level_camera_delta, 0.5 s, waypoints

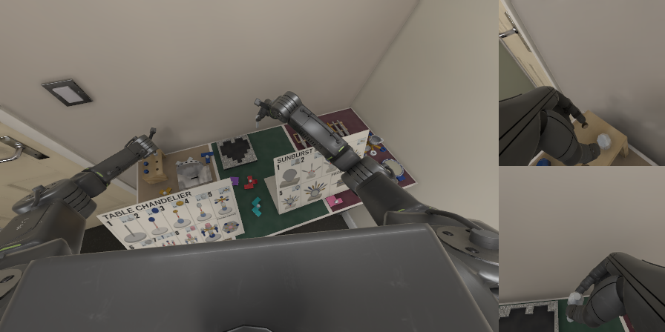R 39 497 507, -47 88 10, 22 0 98, 9, tips 13 23 105, 13 51 106, 6 37 55, -9 35 50, -18 34 45. L -473 656 439, 3 93 37, 100 0 -8, 20, tips 13 -17 104, 13 -62 105, 5 -37 62, -8 -34 55, -18 -32 50. Base. Head -5 61. Camera 781, 0 88 48, 100 0 0

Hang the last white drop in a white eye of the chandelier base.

R500500500500500500491t500507498i501493498m500500500r500500500l500500499 L502540517500500500500t500500500i500500500m500500500r500500500l501500500 B500500500
